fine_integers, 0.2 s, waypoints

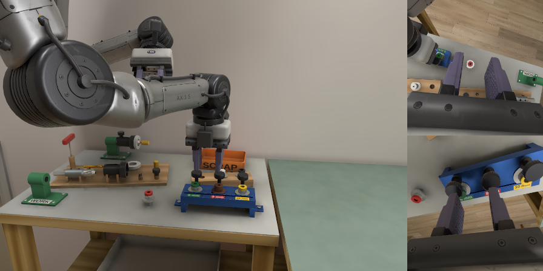R 368 27 111, 0 0 -100, 95 -31 0, 38. L 238 83 283, -6 -74 -67, -100 9 0, 34. Base. Camera 296 -597 385, 9 95 -31, 100 -10 0
36808,2711,11134,-25379,-18509,-26,3847,23774,8288,28276,16359,-17879,7335,3359,0,0,0

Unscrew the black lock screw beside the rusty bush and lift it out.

36501,2738,11085,-25360,-18499,-4,3847,23573,8304,28215,16374,-17872,7316,3359,2611,-576,278
